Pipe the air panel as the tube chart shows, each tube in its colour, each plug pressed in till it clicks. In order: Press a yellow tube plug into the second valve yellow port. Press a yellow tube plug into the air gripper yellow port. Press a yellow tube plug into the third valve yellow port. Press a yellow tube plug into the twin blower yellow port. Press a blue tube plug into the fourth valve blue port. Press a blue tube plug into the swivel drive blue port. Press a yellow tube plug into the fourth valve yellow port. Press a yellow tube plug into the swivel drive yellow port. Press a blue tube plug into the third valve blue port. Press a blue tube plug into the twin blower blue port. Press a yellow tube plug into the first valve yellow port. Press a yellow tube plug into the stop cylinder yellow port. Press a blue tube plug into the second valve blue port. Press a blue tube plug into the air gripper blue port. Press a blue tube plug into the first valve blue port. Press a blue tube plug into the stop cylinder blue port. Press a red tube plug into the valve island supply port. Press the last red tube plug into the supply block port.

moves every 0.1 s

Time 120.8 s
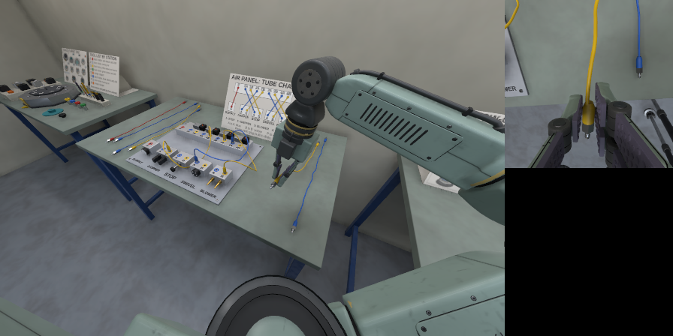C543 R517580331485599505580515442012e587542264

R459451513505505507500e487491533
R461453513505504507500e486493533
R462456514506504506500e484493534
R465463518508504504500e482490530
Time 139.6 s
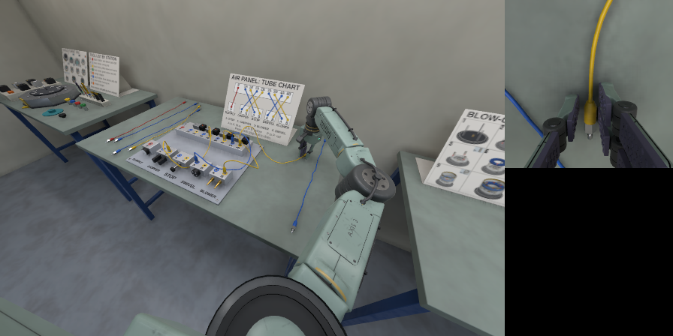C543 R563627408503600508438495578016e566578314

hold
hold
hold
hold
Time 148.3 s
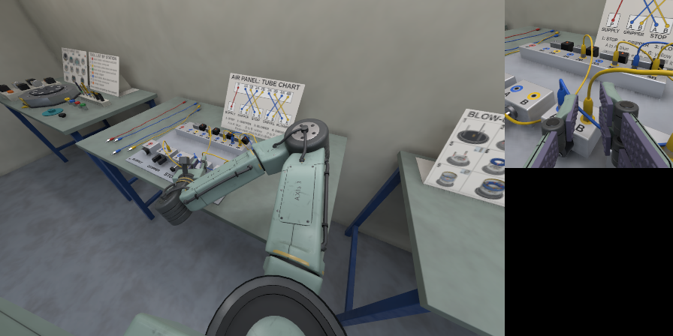C543 R450605368499529596600498502022e533557330

R501464478473502503500
R508461479474503505500
R517464480477504505500
R530472480479505506500e533496482
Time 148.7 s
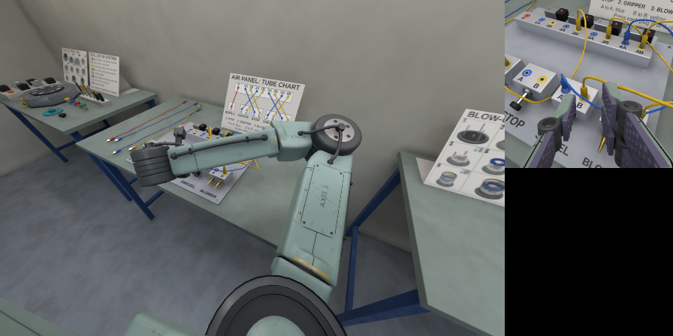C543 R454589359500562578600504498026e543552325

R542483480480506506500e542491472
R552495479480507505500e549499468
R557504478481507505500e552504461
R563511477480508505500e554508454
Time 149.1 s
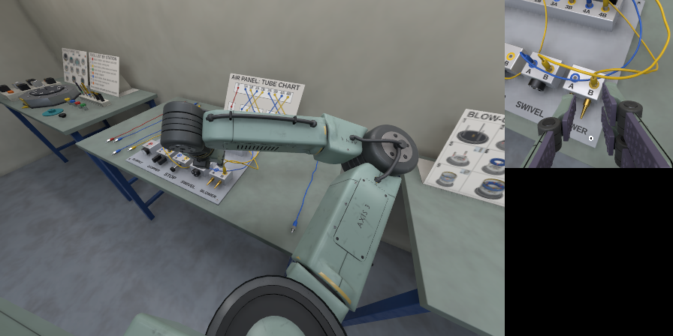C543 R474586349500582558599510487026e563552311

R566514475478509504500e550514451
R563515475478509503500e543508447
R562515477479509502500e536509449
R561515477480509502500e529503447
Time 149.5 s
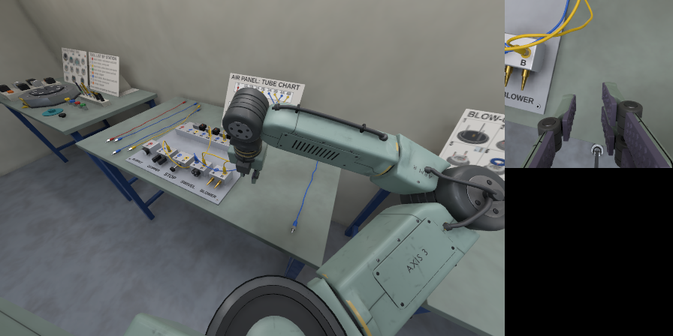C543 R501592339500595531596509472026e582556289

R561515477480509501500e524499446
R561515476480510500500e517490446
R557516477481509500500e511492455
R550519481483508500500e506488463
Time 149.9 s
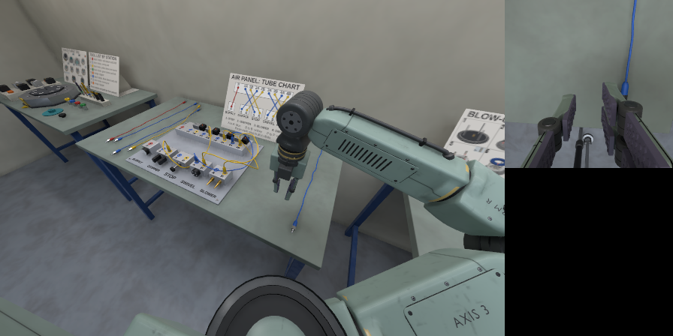C543 R526598329500600503591501458026e591555267

R542523484486506499500e503492473
R529526489491504498500e503503486
R517526494494503499500e503509495
R507520498
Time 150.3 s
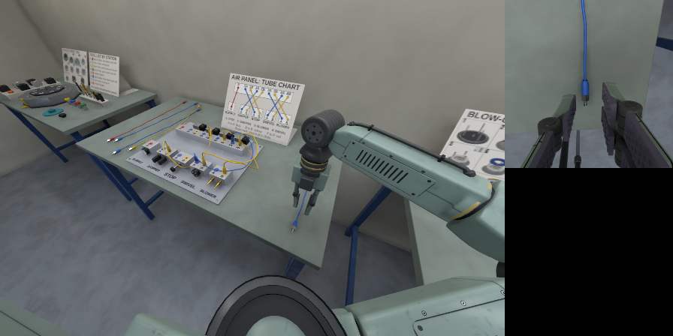C543 R539609324500599488588494453026e592555259

R502513499
R500506500
hold
hold
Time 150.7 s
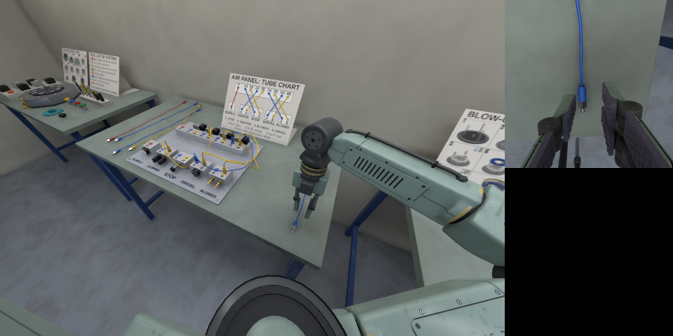C543 R539612323501599487588493452026e593557259

hold
R497507499500499500500
R495515497
R494524496500498500500
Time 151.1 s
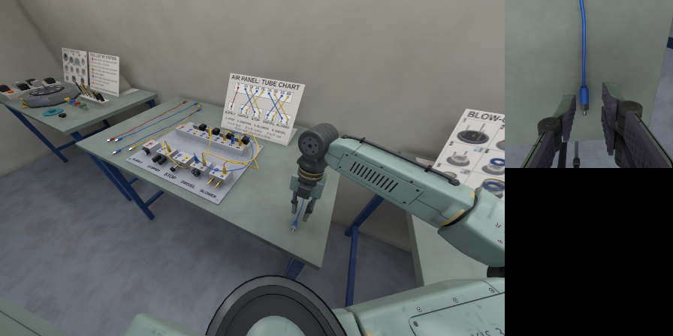C543 R538616323501599487588493453026e593559259

R494529497e502512503
R496527498e502510501
R499520499
R500512499
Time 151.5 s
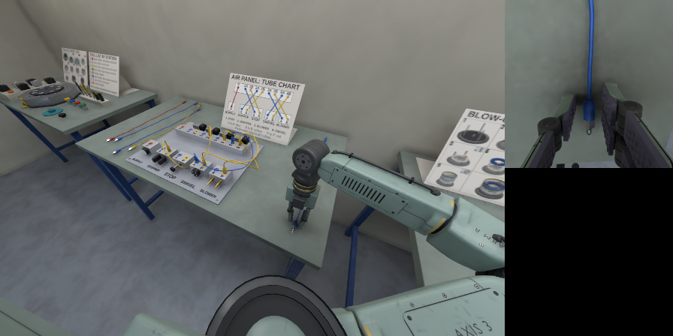C543 R537627322501599487589493454026e594563260

R500506500
hold
hold
R501503500500500500474
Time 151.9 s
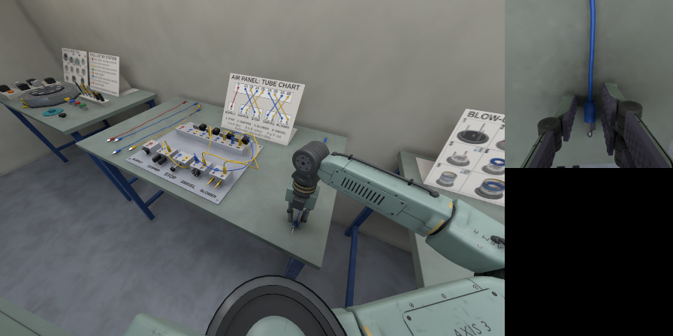C543 R537627322501599487589494454026e594564260

hold
R501503500499500499500
hold
hold
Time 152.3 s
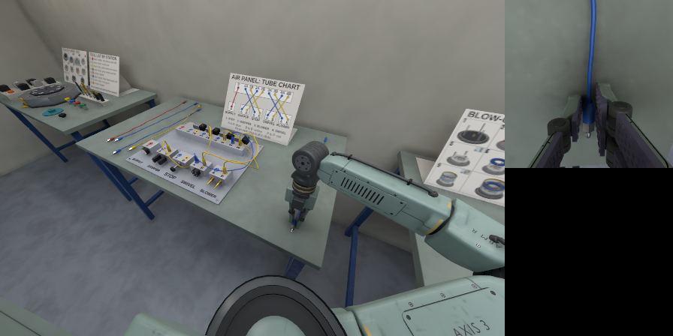C543 R536627322501599487589494454013e594564260

hold
hold
hold
hold
